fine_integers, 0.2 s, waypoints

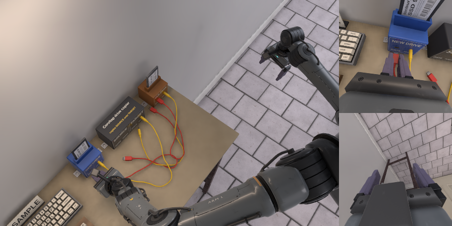R 536 -164 963, 6 9 -99, -98 -18 -7, 94. L 438 679 903, 68 31 -67, 42 -91 0, 16. Base. Camera -33 632 2144, 42 -23 -88, -45 -89 2
53562,-16359,96337,-23304,19457,159,9400,43847,67853,90350,-26558,-5906,-11866,1588,0,0,0

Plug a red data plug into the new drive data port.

53561,-16313,96232,-23306,19450,162,9400,44473,68212,90350,-26542,-5946,-11838,23,-37,-10,5
